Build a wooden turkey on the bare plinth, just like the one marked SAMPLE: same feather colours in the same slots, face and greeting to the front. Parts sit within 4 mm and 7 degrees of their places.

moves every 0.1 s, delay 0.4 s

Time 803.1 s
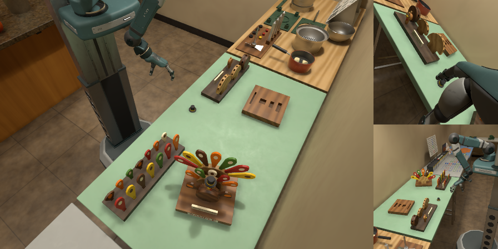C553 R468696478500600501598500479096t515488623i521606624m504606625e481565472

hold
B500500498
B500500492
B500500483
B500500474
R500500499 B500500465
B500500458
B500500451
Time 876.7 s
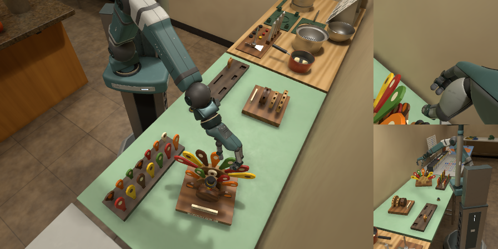C553 R530663334503596471573478435034t515522625i521571625m504571626e458578429

R448497477495504505500
R446497479495505505500
R446497480495505505500
R446498482495505506500
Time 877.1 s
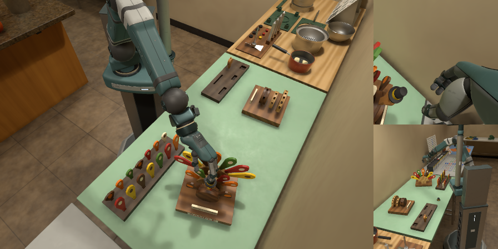C553 R509661323495593464570477432034t515522625i521571625m504571626e451576428

R446499483495505506500
R445499484496505506500
R444499486496505506500
R443500487496505507500
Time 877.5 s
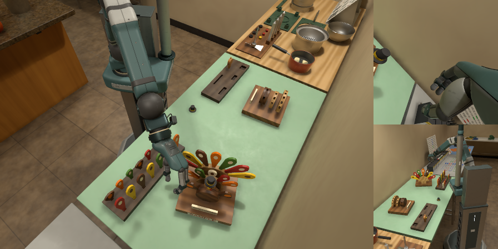C553 R486660314486589457567477429034t515522625i521571625m504571626e444575427

R444501489496505507500
R444502491496505507500
R443502493497505507500
R443502493497505507500
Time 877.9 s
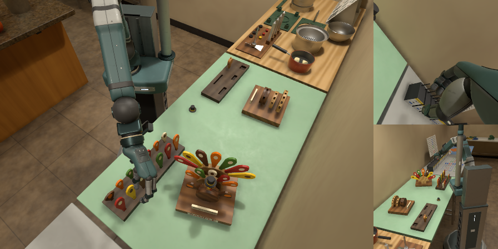C553 R463659308475585454564478426034t515522625i521571625m504571626e438575426

R443504495497505507500
R443505496497506507500
R455504498498504506500
R476501500
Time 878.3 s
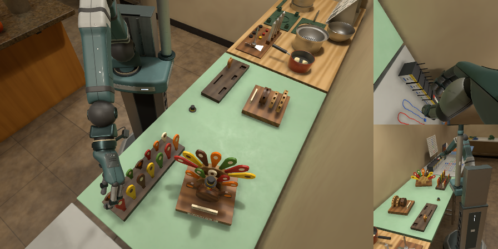C553 R439660305463579452560481423034t515522625i521571625m504571626e433575425

R493500500500501501500
hold
R499500500
hold
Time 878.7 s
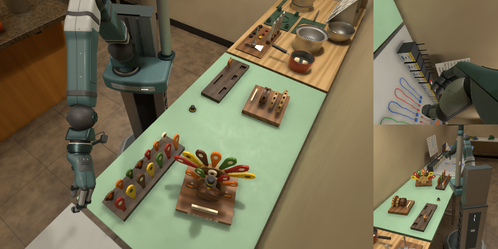C553 R422661304454575452557483420034t515522625i521571625m504571626e428575424

R496500500
R478502500499502503500
R457505500499504506500
R446507502499505507500
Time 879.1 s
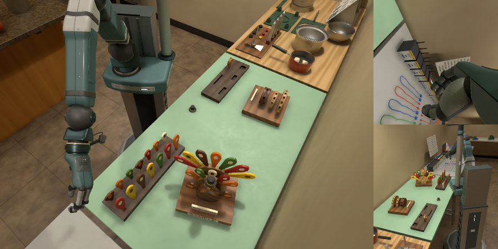C553 R421661304454575452557483420034t515522625i521571625m504571626e428575424

R444507503498506507500
R444507504498506508500
R444508505499506508500
R443509507500506508500
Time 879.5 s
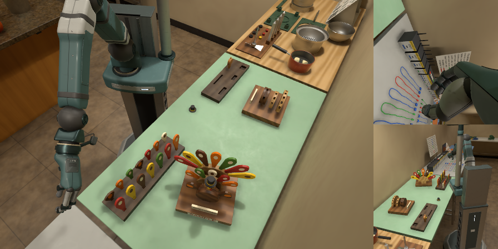C553 R406663304447571454554486417034t515522625i521571625m504571626e424576423

R444510508500506508500
R445510510500506507500
R445511511500506507500
R447511512500506508500
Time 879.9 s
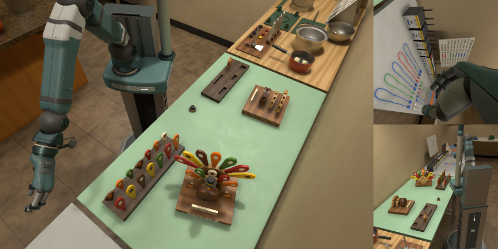C553 R383666306436564457548490413034t515522625i521571625m504571626e417579420

R448511512500505507500
R452511512501505507500
R457511512501504506500
R474506508500503504500
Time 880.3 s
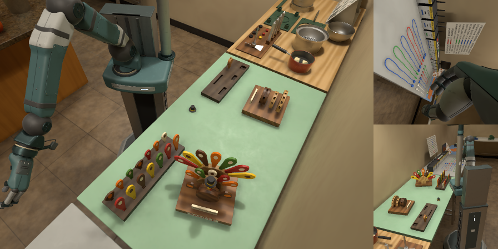C553 R359671310426556463542495409034t515522625i521571625m504571626e409582418

R490501504
hold
hold
B500500501
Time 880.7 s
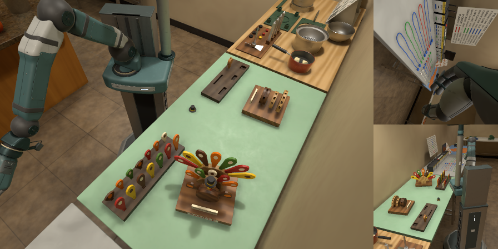C553 R342674314420551468536499407034t515522625i521571625m504571626e403586416

B500500507
B500500519
R501500500 B500500533
B500500545
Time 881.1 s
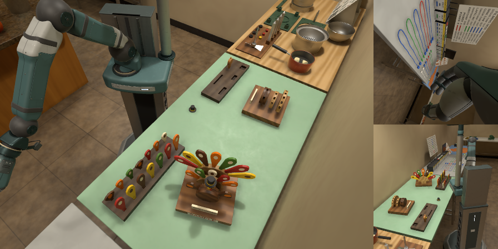C553 R342674315420550468536499407034t515522625i521571625m504571626e403586416

R501500500 B500500556
R501500500 B500500565
B500500572
R501500500 B500500575
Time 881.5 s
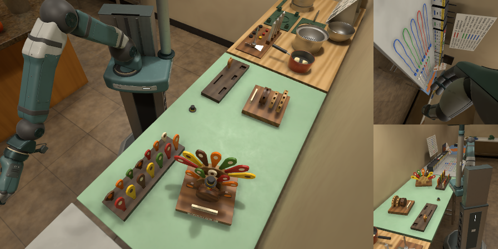C553 R357674308423550461544499410034t515522625i521571625m504571626e408586414

R501500500 B501500577
B501500575
B500500571
B500500565
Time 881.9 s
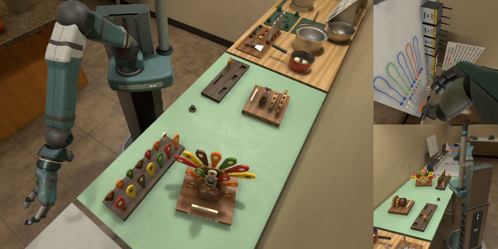C553 R395674296432550446562499421034t515522625i521571625m504571626e423586411

R500499500500500500500 B500500557
R500500500 B501500545
B501500533
R499500500 B500500520
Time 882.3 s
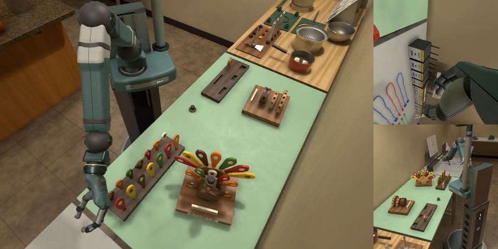C553 R436674293446550433577499437034t515522625i521571625m504571626e439586411

R499500499 B498500508
R498500500 B490500500
R499500500 B476500498
R499498502500500500500 B461500497
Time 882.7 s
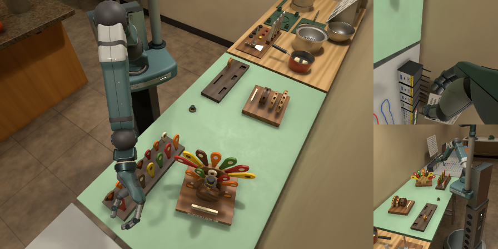C553 R456674294453550428584499445034t515522625i521571625m504571626e446586412

B450500497
B443500497
B443500498
B445500499
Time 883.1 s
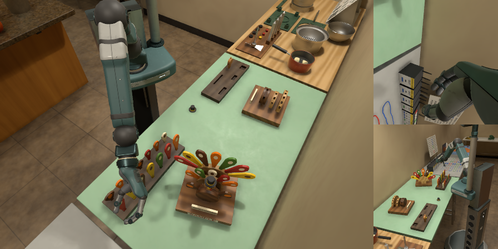C553 R452675302453550428584499445034t515522625i521571625m504571626e442586420

B452500499
B463500499
B478500500
B492500499
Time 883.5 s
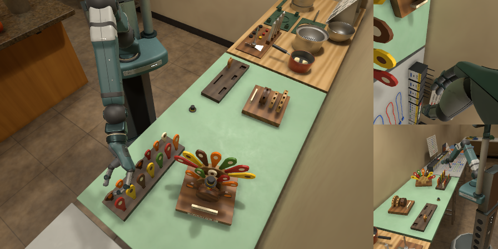C553 R440674324453550428584499445034t515522625i521571625m504571626e430586441

B500500496
B501500494
B500500496
hold
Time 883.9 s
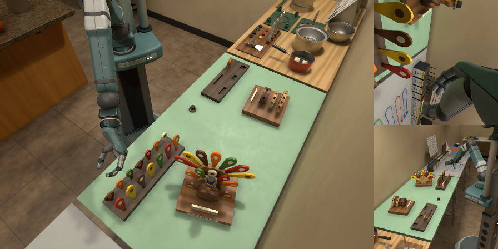C553 R434674333453550428583499445034t515522625i521571625m504571626e425586451

hold
hold
hold
hold
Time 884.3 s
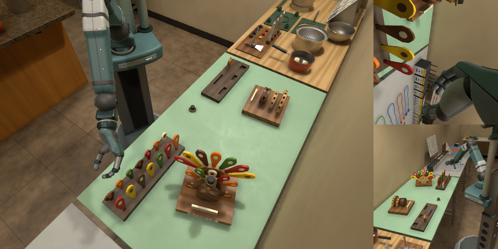C553 R431674333452550428583499444034t515522625i521571625m504571626e424586450

R499516499t500503499m500498499
R499533497t500509498i500496499m500496498
R498544495t500503500i500499500m500498500
R498547495t500508498i499495499m500497499
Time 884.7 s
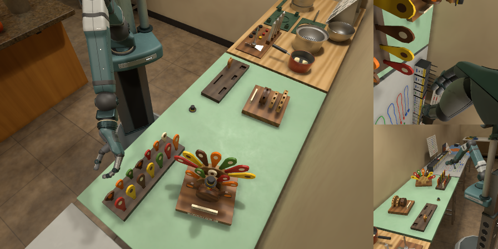C553 R431674333452550428583499444034t515522625i521571625m504571626e424586450

R498547495500500500500t501513497i499491498m500495499
R498546495t500499500i500500501m500500501
R497541495500501500500t500503500i500498500m500498500
R497535496t499492503i501503502m500501501
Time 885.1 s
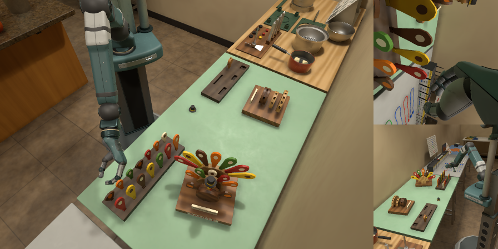C553 R431691331451550429582500443025t515528624i521568625m504568625e425596441

R497529496
R497522495
R498513496t500498500i500501500
hold
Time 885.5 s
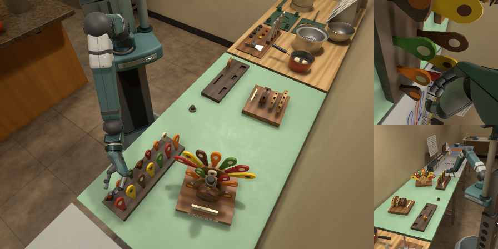C553 R429709329451551429582500442018t515532623i521565625m504566625e425608433

hold
hold
Rt500505500i500494500m500495500
hold
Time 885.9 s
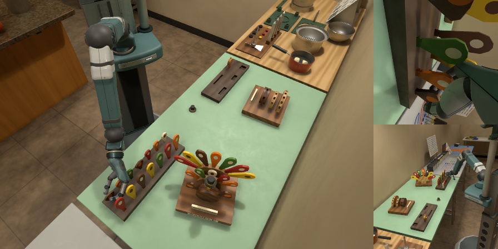C553 R428715327450550430581500442024t515527624i521567626m504566625e425614430

Rt500505500i500493500m500495500
Rt500504500i500493500m500495500
Rt500504500i500493500m500495500
Rt500504500i500493499m500495500
Rt500505500i500493499m500495500
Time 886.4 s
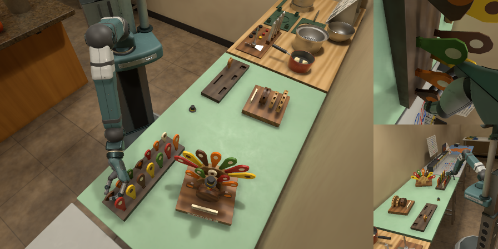C553 R428715327450550430582500442016t515531624i521562626m504562625e425614430

Rt500499500i500498499m500495500
Rt500502499i499497499
Rt501510497i499494498m500498499
Rt502519494i499489496m500498498
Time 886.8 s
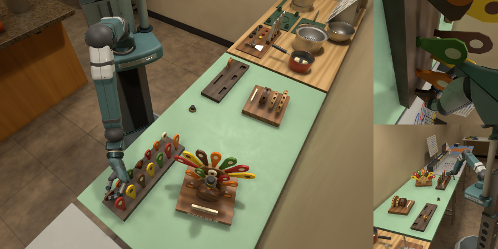C553 R428715327450550430582500442006t515535625i522555626m504556625e425614430

Rt502523492i499486494m500496497
R500499500t502521492m500494497
R500496500i498485494m501493497
R500492500
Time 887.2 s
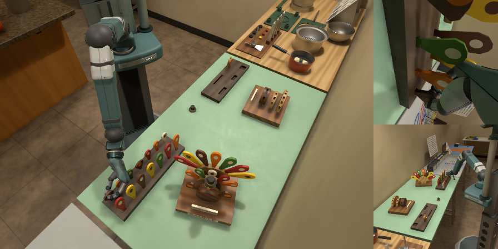C553 R428715327450550430582500442004t515535625i521554626m504554626e425614430

R500487500
R500484501
R499480500
R499480500
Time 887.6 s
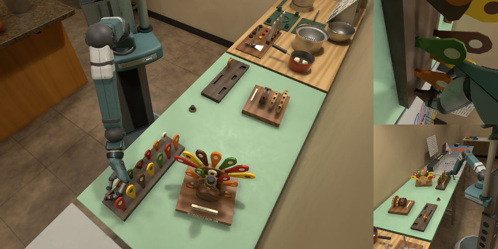C553 R428714327450550430582500442002t515537624i522554626m504554626e425612431

R499487500
R500496500500500500500
hold
hold
